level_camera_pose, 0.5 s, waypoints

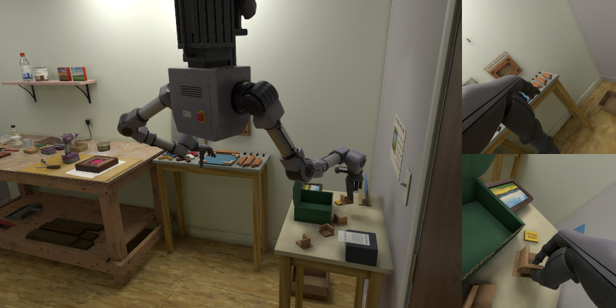R 551 714 1397, 2 98 -21, 25 20 95, 0, tips 14 35 124, 21 55 126, 5 44 63, -12 42 56, -27 39 51. L -163 638 1774, 15 97 21, -56 26 -79, 96, tips 15 12 123, 26 -105 124, 5 -106 125, -16 -106 122, -40 -102 103. Base. Camera 811, -1 32 95, 100 4 0
R638679599502598479525520595000t500500500i500500500m500500500r500500500l500500500 L459660694515597521444526421096t500500500i500500500m500500500r500500500l500500500 B500500500

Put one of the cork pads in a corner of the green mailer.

R626669597506598480490521597000t503512497i499487495l500501499 L459660693
